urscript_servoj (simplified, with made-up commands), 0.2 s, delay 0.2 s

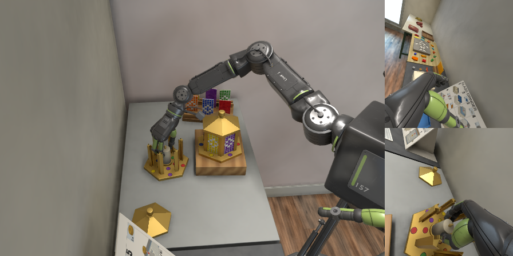R joints 62 115 -94 85 142 -35 -63, 244 -674 80, 1 -5 -100, 100 3 1, 29, tips 15 23 124, 24 67 126, 6 67 125, -10 43 56, -22 42 51. L joints 112 27 -68 121 -124 99 -19, 458 2 477, 60 -71 -38, -71 -69 16, 96, tips 15 12 123, 21 -106 124, 4 -106 125, -13 -107 122, -28 -104 102. Torso joints 394. Base. Camera 832 53 985, -54 -54 -65, -71 71 0
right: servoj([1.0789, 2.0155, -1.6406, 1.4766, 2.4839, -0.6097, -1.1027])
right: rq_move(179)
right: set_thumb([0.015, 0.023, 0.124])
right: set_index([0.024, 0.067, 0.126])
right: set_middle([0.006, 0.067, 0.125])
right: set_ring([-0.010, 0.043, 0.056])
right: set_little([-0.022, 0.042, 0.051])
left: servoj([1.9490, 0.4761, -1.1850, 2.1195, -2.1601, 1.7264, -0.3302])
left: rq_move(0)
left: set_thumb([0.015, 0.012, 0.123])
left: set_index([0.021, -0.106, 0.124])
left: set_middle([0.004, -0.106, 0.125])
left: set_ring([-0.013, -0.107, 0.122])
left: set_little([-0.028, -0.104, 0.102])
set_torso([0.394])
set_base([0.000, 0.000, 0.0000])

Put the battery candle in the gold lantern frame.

right: servoj([1.0714, 2.0213, -1.6284, 1.4841, 2.4769, -0.6134, -1.0922])
right: rq_move(126)
right: set_thumb([0.015, 0.013, 0.125])
right: set_index([0.024, 0.079, 0.126])
right: set_middle([0.006, 0.079, 0.125])
right: set_ring([-0.009, 0.040, 0.059])
right: set_little([-0.021, 0.041, 0.051])
left: servoj([1.9489, 0.4774, -1.1845, 2.1200, -2.1596, 1.7262, -0.3305])
